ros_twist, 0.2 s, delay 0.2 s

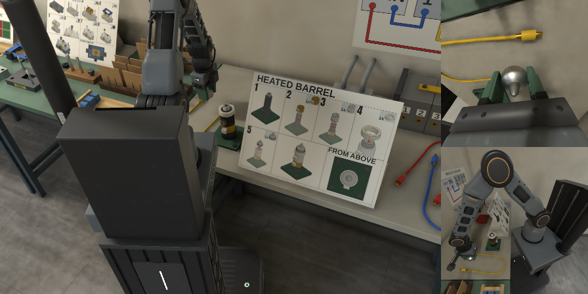R 476 -34 898, 0 0 -100, 92 -40 0, 43. Base. Camera -715 -283 1769, 71 14 -69, 10 -99 -10

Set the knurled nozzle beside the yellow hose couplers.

twist: {linear: {x: -0.002, y: -0.001, z: -0.087}, angular: {x: 0.00, y: 0.00, z: 0.00}}
gripper: {position: 0.030}
cmd_vel: {linear: {x: 0.000, y: 0.000}, angular: {z: 0.00}}
